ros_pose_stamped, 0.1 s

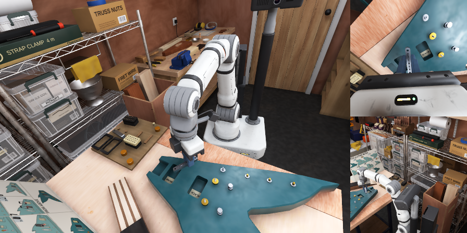R 547 -82 107, -1 -1 -100, 69 72 -1, 12. Base. Camera 877 42 561, -72 -32 -61, -31 94 -13
pose: {position: {x: 0.5472, y: -0.0824, z: 0.1068}, orientation: {x: -0.372, y: -0.928, z: 0.006, w: 0.002}}
gripper: {position: 0.0118}
base: {forward: 0.0000, left: 0.0000, turn_left: 0.000}

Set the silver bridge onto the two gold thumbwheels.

pose: {position: {x: 0.5744, y: -0.0363, z: 0.1022}, orientation: {x: -0.204, y: -0.979, z: 0.003, w: 0.002}}
gripper: {position: 0.0000}
